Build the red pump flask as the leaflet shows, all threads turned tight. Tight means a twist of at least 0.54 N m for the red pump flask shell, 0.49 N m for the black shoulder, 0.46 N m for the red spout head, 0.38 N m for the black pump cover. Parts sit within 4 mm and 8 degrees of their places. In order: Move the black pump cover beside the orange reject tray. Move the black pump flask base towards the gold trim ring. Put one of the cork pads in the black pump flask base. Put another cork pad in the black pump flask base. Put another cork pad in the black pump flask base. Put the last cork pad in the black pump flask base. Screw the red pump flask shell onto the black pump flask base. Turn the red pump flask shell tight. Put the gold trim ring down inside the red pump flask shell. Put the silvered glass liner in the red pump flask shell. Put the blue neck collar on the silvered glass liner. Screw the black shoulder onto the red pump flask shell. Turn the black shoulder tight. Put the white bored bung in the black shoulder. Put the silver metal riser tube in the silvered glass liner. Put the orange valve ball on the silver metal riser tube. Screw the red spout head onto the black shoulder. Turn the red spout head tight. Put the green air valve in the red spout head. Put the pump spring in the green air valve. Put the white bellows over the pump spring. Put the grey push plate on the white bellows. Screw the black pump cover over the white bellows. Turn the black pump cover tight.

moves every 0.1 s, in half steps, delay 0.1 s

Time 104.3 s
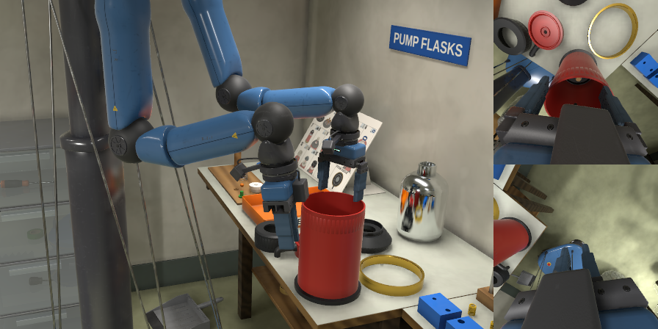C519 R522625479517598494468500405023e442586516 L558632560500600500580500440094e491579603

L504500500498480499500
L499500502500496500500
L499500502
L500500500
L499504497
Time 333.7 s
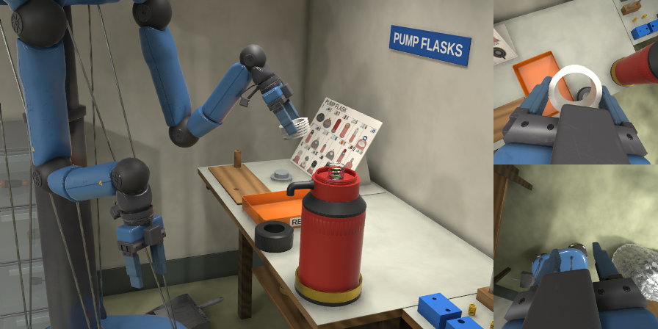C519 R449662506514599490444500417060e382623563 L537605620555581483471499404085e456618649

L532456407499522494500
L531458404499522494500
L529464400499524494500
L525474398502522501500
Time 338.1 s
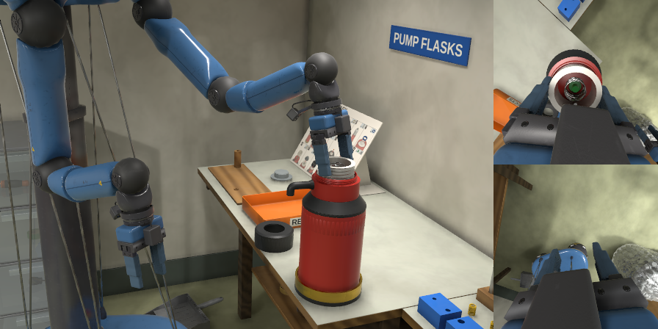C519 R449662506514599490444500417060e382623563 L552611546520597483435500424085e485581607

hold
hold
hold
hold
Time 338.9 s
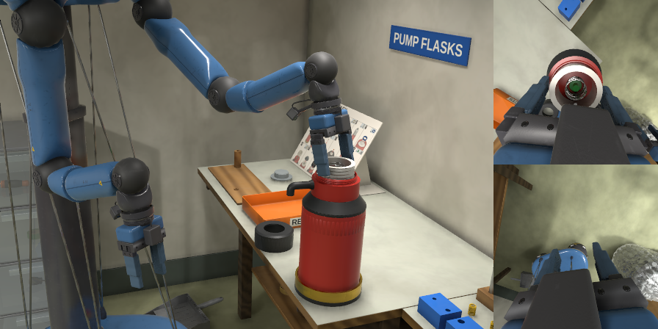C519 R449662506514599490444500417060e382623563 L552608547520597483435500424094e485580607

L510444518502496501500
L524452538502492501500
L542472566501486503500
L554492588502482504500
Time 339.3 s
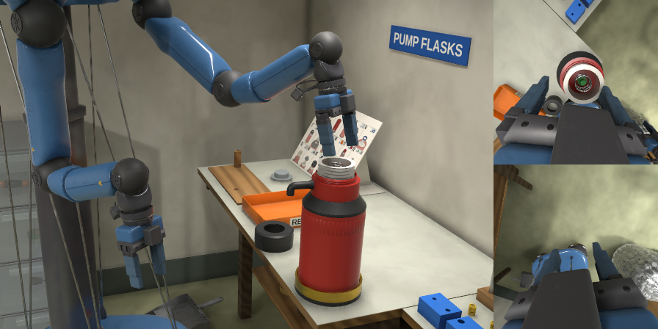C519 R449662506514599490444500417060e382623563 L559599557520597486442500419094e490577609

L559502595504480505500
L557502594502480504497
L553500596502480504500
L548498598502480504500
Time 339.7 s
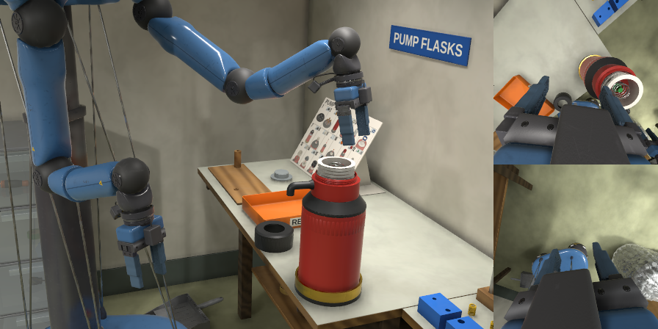C519 R449662506514599490444500417060e382623563 L570600576518598490453500412093e497577619

L544498600502480504500
L540498602502480501500
L535500604502480501500
L532500604501480503500
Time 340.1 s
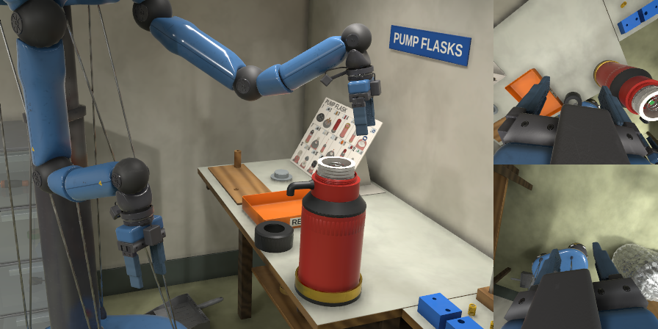C519 R449662506514599490444500417060e382623563 L579600601518598494469500405091e502577629

L531500606501480503500
L529500605502480504500
L529500605502480504500
L529500605501480503497
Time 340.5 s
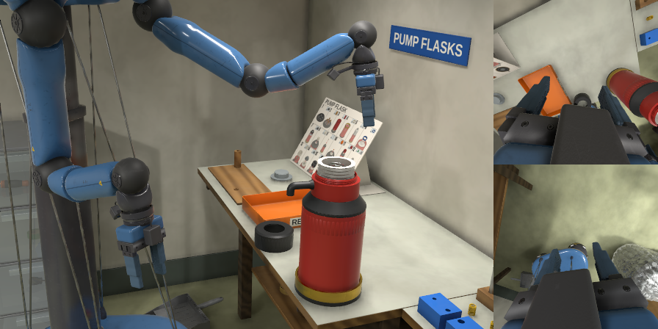C519 R449662506514599490444500417060e382623563 L585600621516599497482500402091e506576640

L529500605501480503500
L524504606501480503500
L514512607501480503500
L501524604501480503496
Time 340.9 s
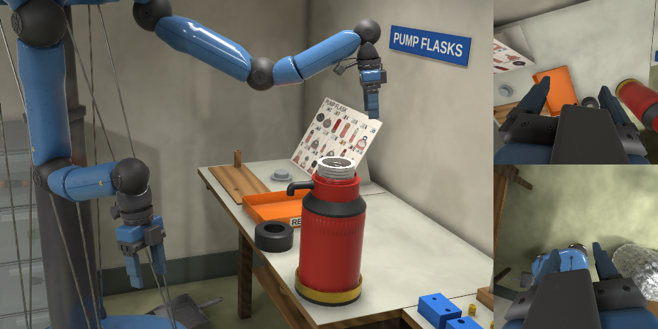C519 R449662506514599490444500417060e382623563 L590601645514599499497499400088e509574652

L482536597501480503500
L468548590501480503500
L456554583501480503500
L450558577500482504500
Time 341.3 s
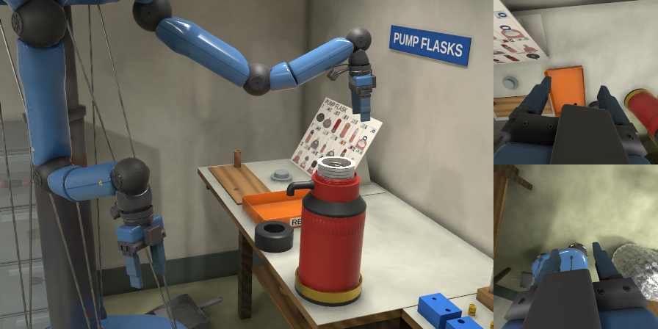C519 R449662506514599490444500417060e382623563 L584611665511599501512499401086e504584662

L448560576498482503500
L449560574499482502497
L448560573501482503500
L447560575500484504500
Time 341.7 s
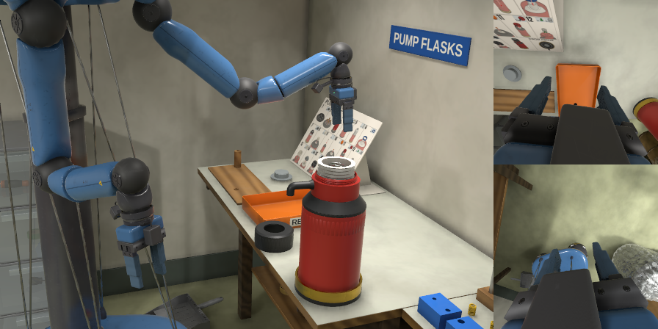C519 R449662506514599490444500417060e382623563 L571626684509600501527499404086e493595669

L448560576500484504500
L449560574498482503500
L448560573498482503500
L447560575501482503500
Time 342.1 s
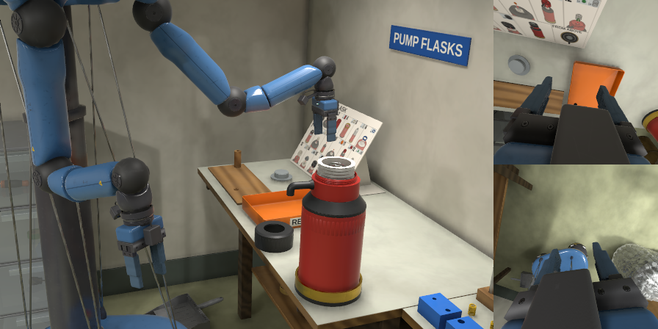C519 R449662506514599490444500417060e382623563 L559640700506600501540498408083e484602676

L448560576501482503500
L449558574500482504500
L449558574500482504500
L448560573499482502497
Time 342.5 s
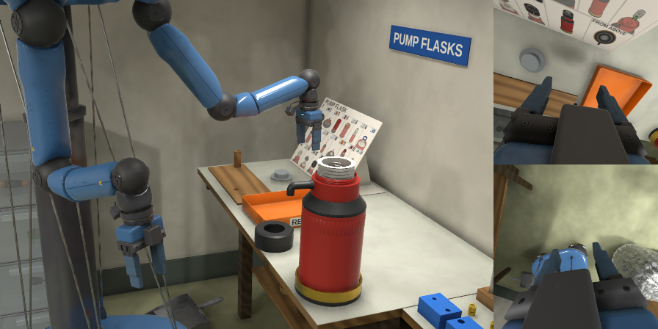C519 R449662506514599490444500417060e382623563 L548653717503600501552499415083e476606681

L448560573499484502500
L448560573500484504500
L449558574500482504500
L451556571501482503500
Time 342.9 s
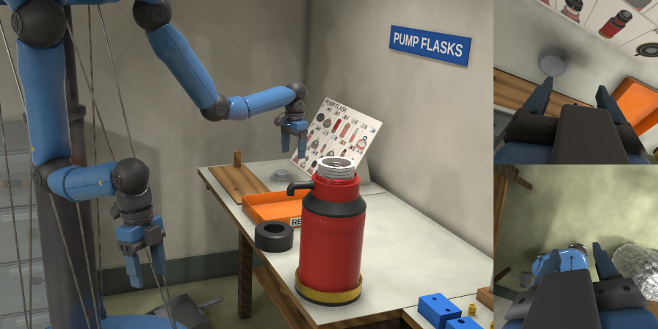C519 R449662506514599490444500417060e382623563 L538665731501600500561500421080e471608687

L460544557501486503500
L472530541500490500500
L487514520
L495504504
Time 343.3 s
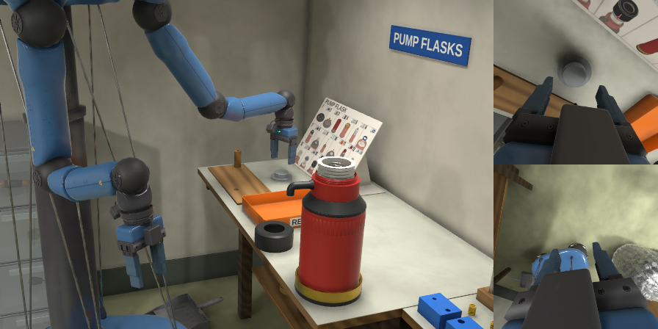C519 R449662506514599490444500417060e382623563 L532672740500600500567500426080e469607691

hold
hold
hold
L500504500
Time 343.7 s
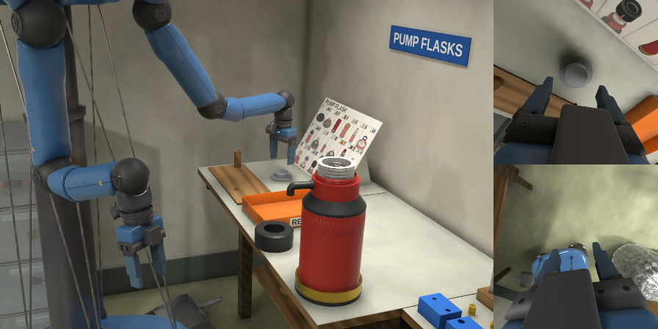C519 R449662506514599490444500417060e382623563 L532672740500600500567500426080e469607691

L500520500
L500538500
L500546500
L500546500
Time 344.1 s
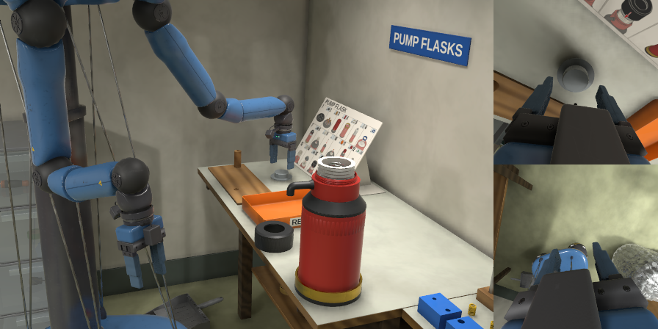C519 R449662506514599490444500417060e382623563 L532680740500600500567500426080e470607692

L500540500
L500534500
L500520500500500500500
hold
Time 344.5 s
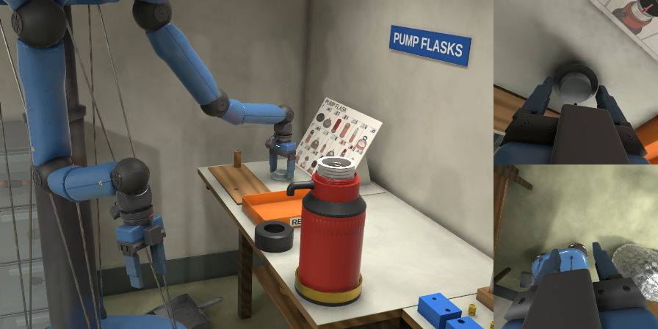C519 R449662506514599490444500417060e382623563 L532687740500600500567500426080e471605693

hold
L498498499500500500469
hold
L500500500
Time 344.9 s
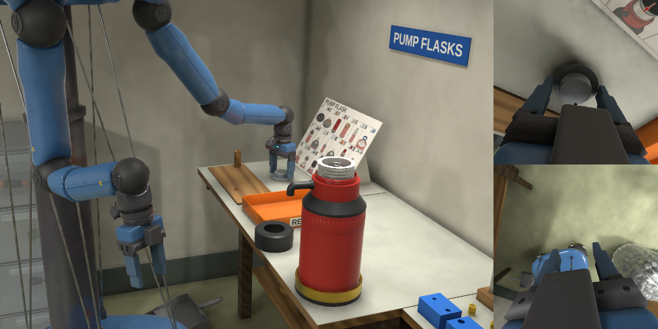C519 R449662506514599490444500417060e382623563 L532686740500600500567500426077e471605693

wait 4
L500500500500500500494
hold
hold
hold
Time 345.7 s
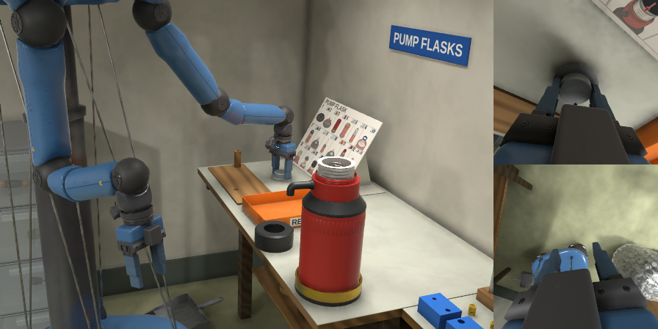C519 R449662506514599490444500417060e382623563 L532686740500600500567500426054e471605693

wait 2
L498476499
L495454492
L483448471502504497500
L470450446504508493500
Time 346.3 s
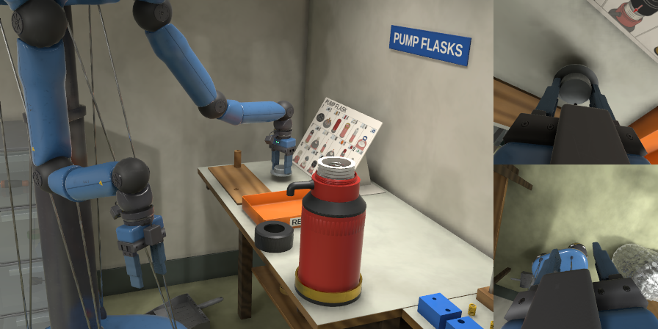C519 R449662506514599490444500417060e382623563 L529678736502600501566500425054e467609689

L460450431504510493500
L458450427504512493500
L457452424505512491500
L457452424505512491500
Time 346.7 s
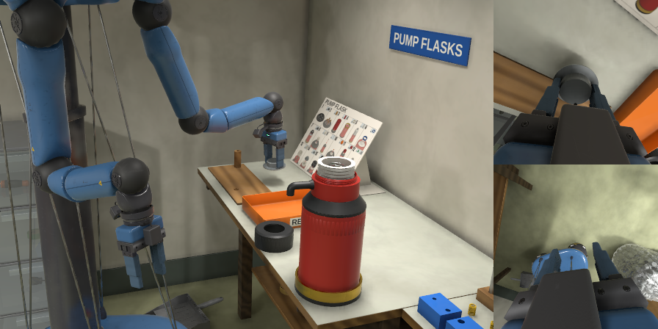C519 R449662506514599490444500417060e382623563 L521668722508600505560499420054e451619675

L458452423504512493500
L458452423504512493500
L457452424504510490500
L460454428504510490500
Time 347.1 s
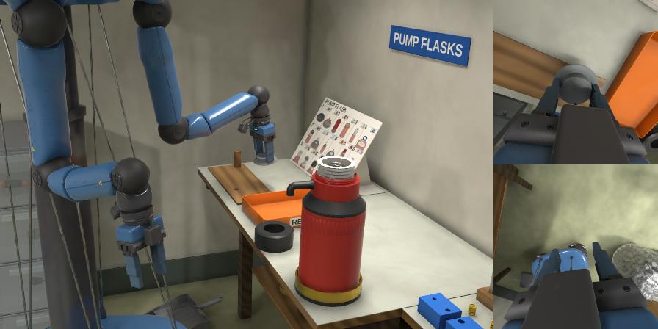C519 R449662506514599490444500417060e382623563 L512657705515599508553499415054e437622664

L466464441504510493500
L477474458502506497500
L488486478
L497496493500502500500
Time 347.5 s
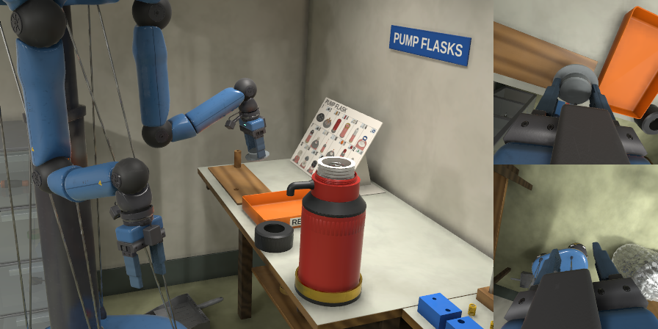C519 R449662506514599490444500417060e382623563 L507651696518598509549499413054e429623659

hold
hold
R500498500
R500488500e500490500 L500490500e500490500
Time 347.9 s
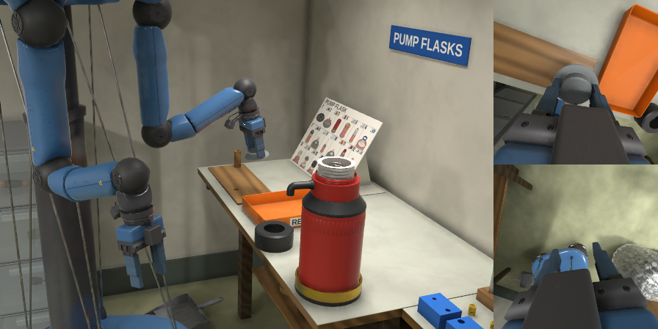C519 R449662506514599490444500417060e382623563 L507651696518598509548499412054e429623659

R500472500e500472500 L500472500e500472500
R500460500e500460500 L500458500e500460500
R500454500e500458500 L500454500e500458500
R500456500e500458500 L500456500e500458500
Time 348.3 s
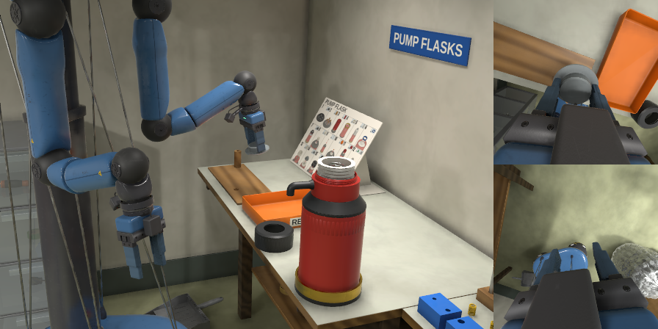C519 R449654506514599490444500417060e382616562 L507643696519598509548499412054e429616659

R500468500e499462502 L500468500e498462499
R500486500e499478502 L500484500e497478498
hold
hold
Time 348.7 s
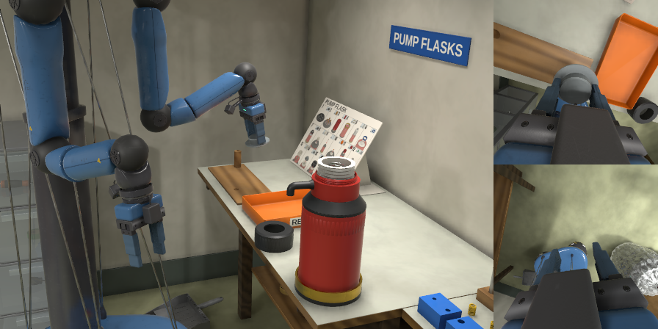C519 R449650506514599490444500417060e382610563 L507639696519598509548499412054e428610659

hold
hold
R498498499 B502502500
B508508500
B515515501
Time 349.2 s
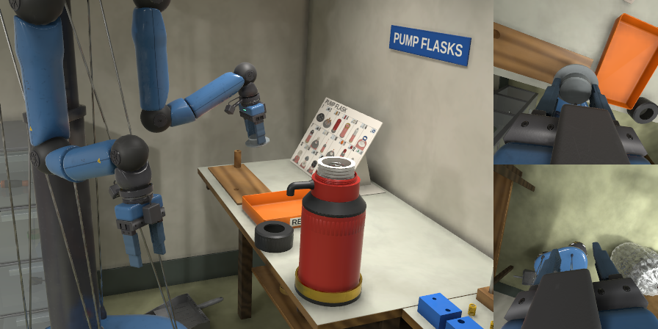C519 R450649506514598490444500417060e383610563 L508638696519598509548499412054e430610660

L505504503 B517517501
B512512500
hold
hold
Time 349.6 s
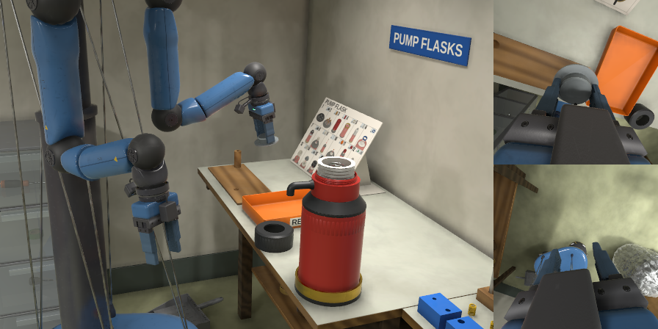C519 R459650510513599490444499417060e391610566 L517640699518598509548499412054e437610663

hold
hold
hold
hold
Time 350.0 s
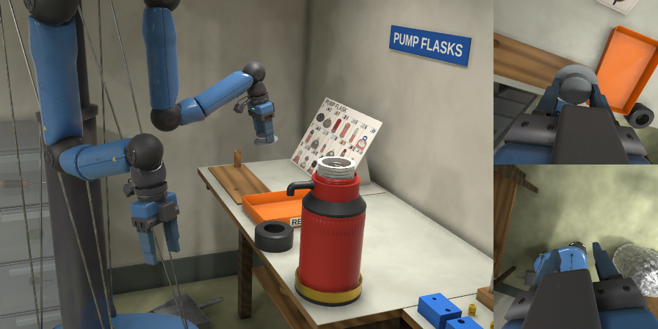C519 R456649509514598490444500417060e389610565 L514638698519598509548499412054e436610662

hold
hold
hold
hold
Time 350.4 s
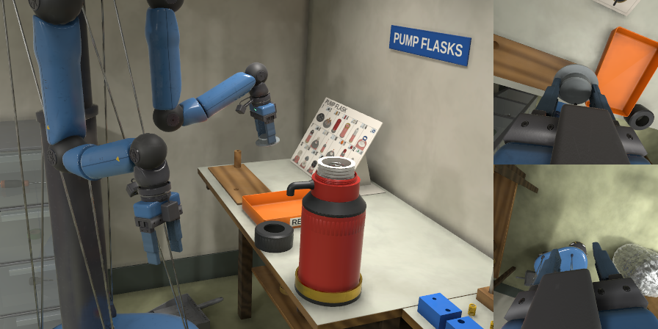C519 R458650509514599490444500417060e390610566 L516639699518598509548499412054e437610662

L508480479503506492500
L522462460505514484500
L532446440508522476500
L535436425508526472500
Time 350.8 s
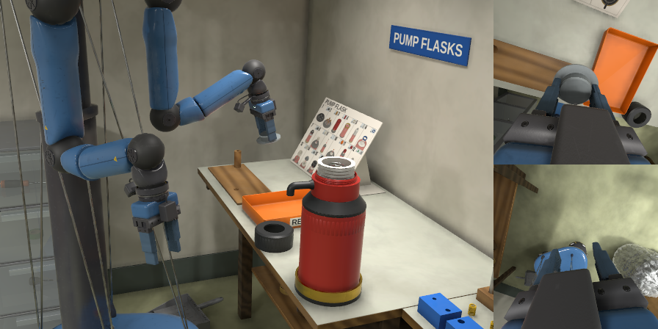C519 R457649509514599490444500417060e390610566 L519632691530595510539498408054e434610661

L534432418507528469500
L534434415507528469500
L531442411506528475500
L528450405502526485500
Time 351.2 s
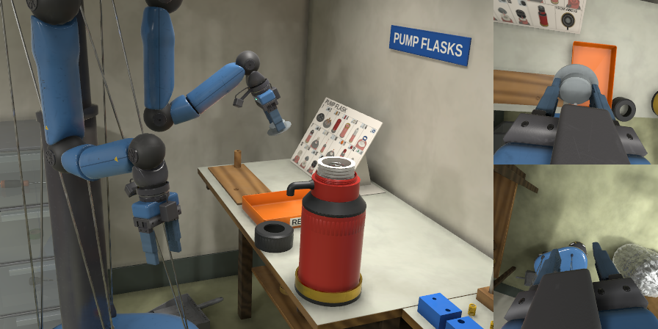C519 R457649509514599490444500417060e390610566 L526619675549587508522497402054e430610662

L524460400500526493500
L522468396500526500500
L519474394499526502500
L517476393499526502500
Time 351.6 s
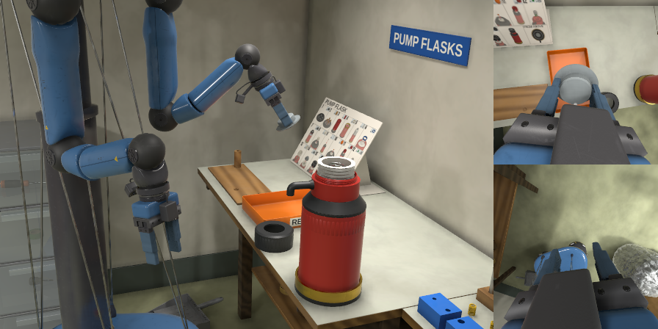C519 R457649509514599490444500417060e390610566 L532610650554584498500498400054e439610662

L515476392500524504500
L515476392500524504500
L517478393501526503500
L517478393501526503500
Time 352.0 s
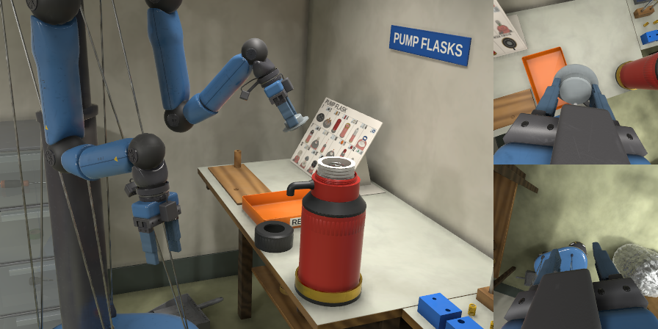C519 R457649509514599490444500417060e390610566 L535606629551586490484498401054e452609656

L514476394498524503500
L514476394498524503500
L514476394501524503500
L514476394501526503500
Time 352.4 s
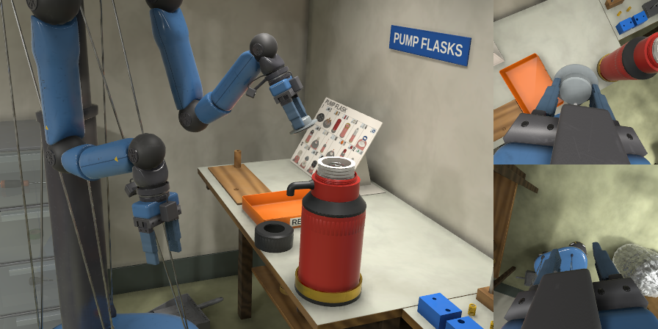C519 R457649509514599490444500417060e390610566 L538600603545587480464498407054e463605645

L514476394499526502500
L516476395499524502500
L516478395499524502500
L518482396501524506500
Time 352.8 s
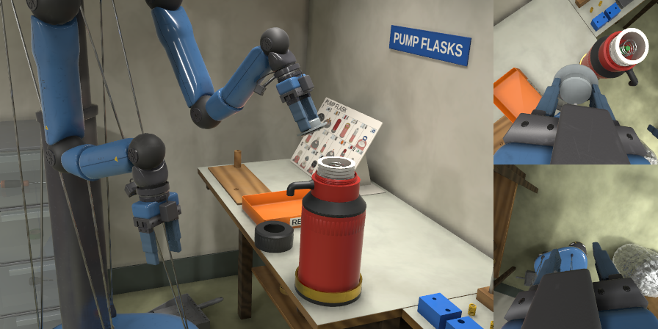C519 R457649509514599490444500417060e390610566 L541596582540588473449497414054e473598633

L521494398511520516500
L524506404520514524500
L524512423524508526500
L522514441524506526500
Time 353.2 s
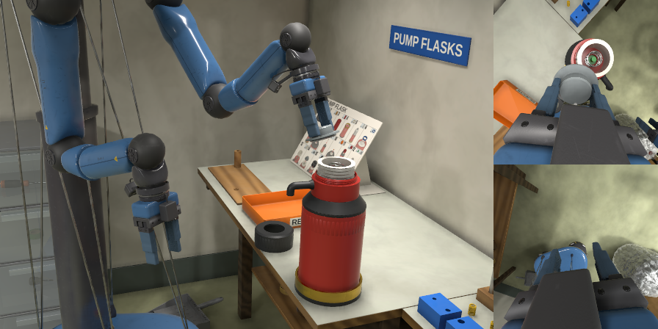C519 R457649509514599490444500417060e390610566 L546596560524595479438498421054e485582617

L519514451524504526500
L516512458521502523500
L516510463517502518500
L512510470514502516500
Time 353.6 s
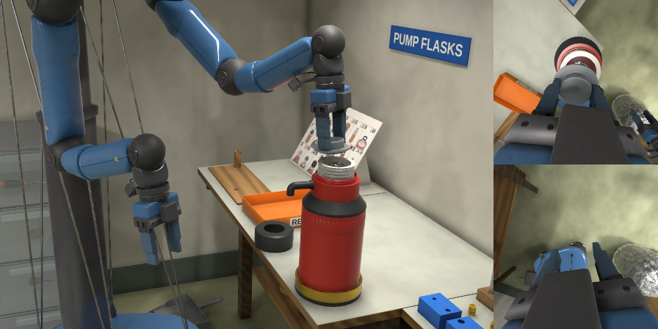C519 R457649509514599490444500417060e390610566 L550599549506600495436500423054e494562605

hold
hold
L502500504500500500500
hold
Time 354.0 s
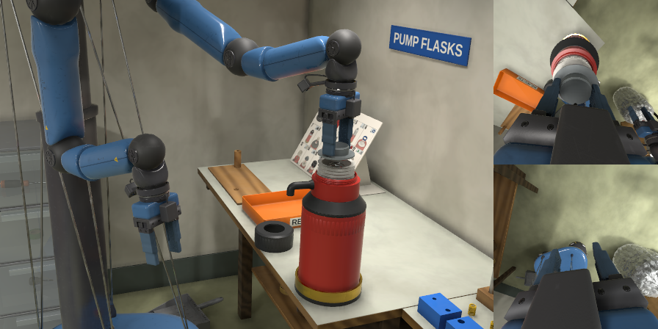C519 R457650509514599490444500417060e390610566 L551600546500600499436500424054e496555603

hold
hold
hold
L500500500
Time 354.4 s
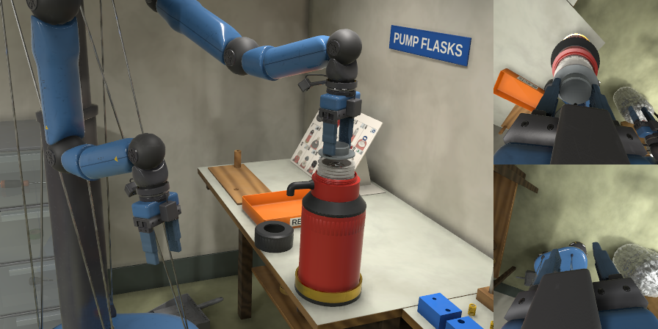C519 R457649509514599490444500417060e390610566 L551600546500600500435500424054e496555603

hold
hold
hold
L502502501
L504504500
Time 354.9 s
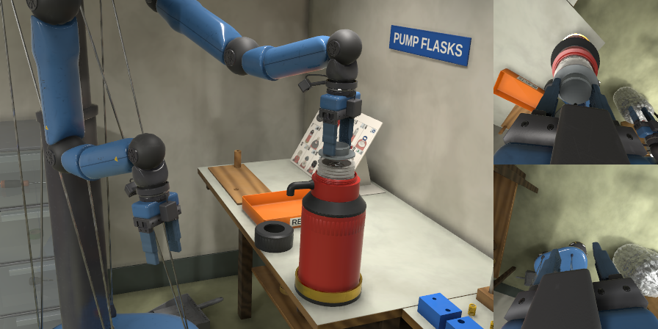C519 R457649509514599490444500417060e390610566 L552600547500600500435500424054e496555603

L503508502
L502510501
L500510500
L500508500
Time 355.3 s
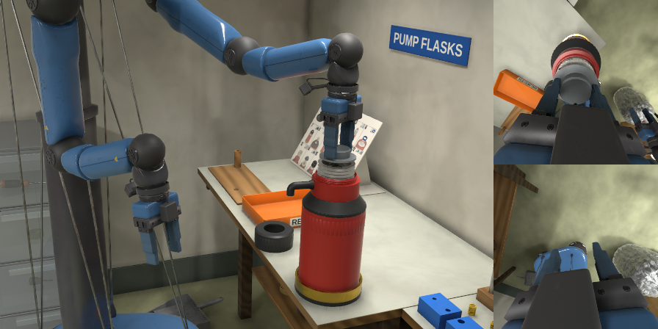C519 R457649509514599490444500417060e390610566 L552602547500600500435500424054e496554603

L497510501
L497510501
L500510500
L500508500
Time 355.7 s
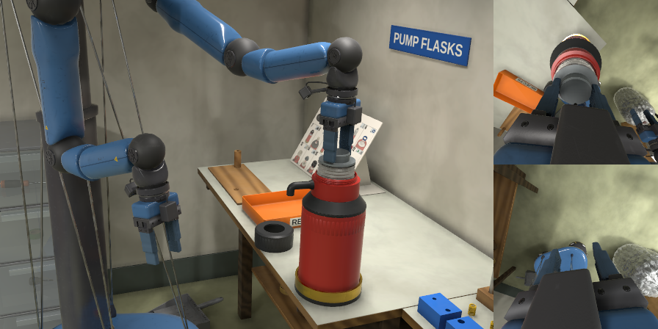C519 R457649509514599490444500417060e390610566 L552604547500600500435500424054e496555603

hold
hold
L500502500500500500512
hold
hold
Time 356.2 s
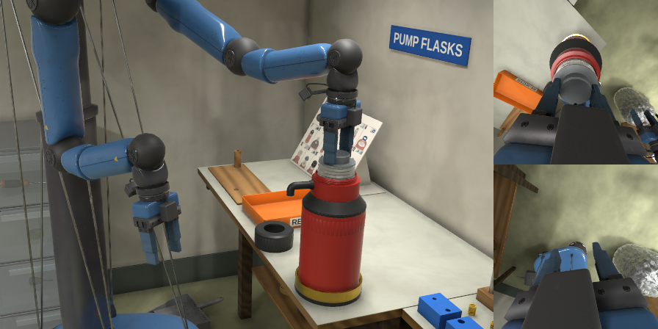C519 R457649509514599490444500417060e390610566 L552605547500600500435500424054e496555603

hold
hold
hold
L499492502
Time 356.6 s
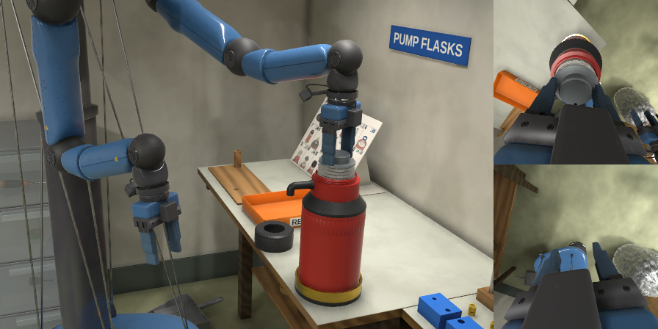C519 R457650509514599490444500417060e390610566 L552605547500600500435500424066e496555603

L499470502
L506452506
L523450524500494500500
L541464549500490500497
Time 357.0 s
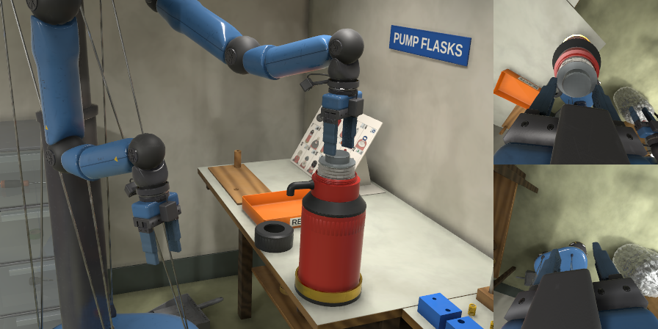C519 R457649509514599490444500417060e390610566 L554597549500600500437500423066e497553604

L557480568500486500500
L567496582500484500500
L565506589500482500500
L551518593500482500500
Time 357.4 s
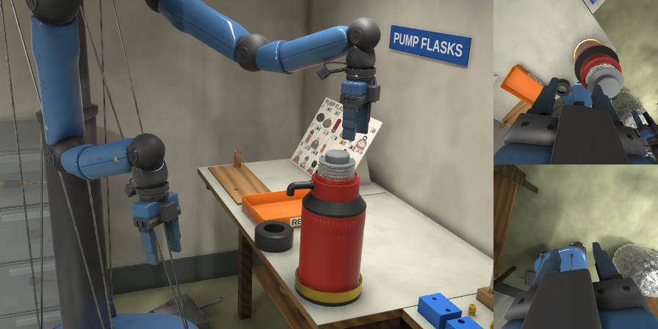C519 R457649509514599490444500417060e390610566 L569596568500600499448500415063e504554612

L521534591498486496500
L490550588496490491500
L463562578495494490500
L446566568495496490496
